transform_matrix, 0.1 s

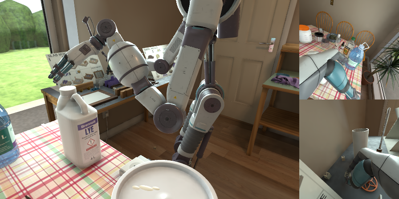R 760 -610 814, 57 -22 -79, -36 -93 1, 6, tips 21 38 153, 24 75 155, 9 54 83. L 577 302 1080, 74 -13 -67, -1 -98 18, 119, tips 21 14 152, 30 -130 154, 6 -130 154. Base. Camera 43 1050 1304, 19 -90 -40, -98 -21 1
right matrix: 0.744 -0.355 0.566 0.760 -0.279 -0.935 -0.220 -0.610 0.607 0.006 -0.795 0.814; gripper: 0.006; thumb: 0.021 0.038 0.153; index: 0.024 0.075 0.155; middle: 0.009 0.054 0.083
left matrix: 0.677 -0.011 0.736 0.577 0.122 -0.984 -0.127 0.302 0.726 0.176 -0.665 1.080; gripper: 0.119; thumb: 0.021 0.014 0.152; index: 0.030 -0.130 0.154; middle: 0.006 -0.130 0.154
base: 0.000 0.000 0.000

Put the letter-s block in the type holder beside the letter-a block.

right matrix: 0.759 -0.267 0.594 0.729 -0.209 -0.964 -0.166 -0.602 0.617 0.002 -0.787 0.844; gripper: 0.000; thumb: 0.022 0.046 0.151; index: 0.025 0.068 0.153; middle: 0.009 0.054 0.080
left matrix: 0.677 -0.011 0.736 0.576 0.122 -0.984 -0.127 0.302 0.726 0.175 -0.665 1.080; thumb: 0.021 0.013 0.152
